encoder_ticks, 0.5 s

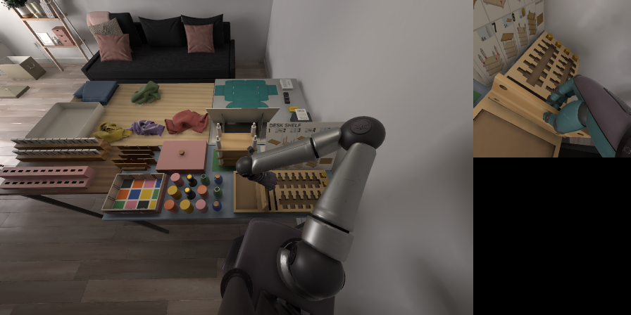R joints 3 67 64 121 94 -91 -1, 346 170 143, 2 6 -100, 39 -92 -4, 4, tips 16 37 124, 23 55 125, 6 56 125, -10 40 58, -21 38 54. Torso joints 797. Camera 7 181 868, 49 20 -84, 38 -92 0
2087,2814,2774,3427,3123,1011,2036,4,16,37,124,23,55,125,6,56,125,-10,40,58,-21,38,54,797

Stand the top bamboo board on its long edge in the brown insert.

2076,2835,2752,3415,3110,1018,2041,0,20,76,102,19,36,115,5,36,114,-10,40,58,-20,38,54,797
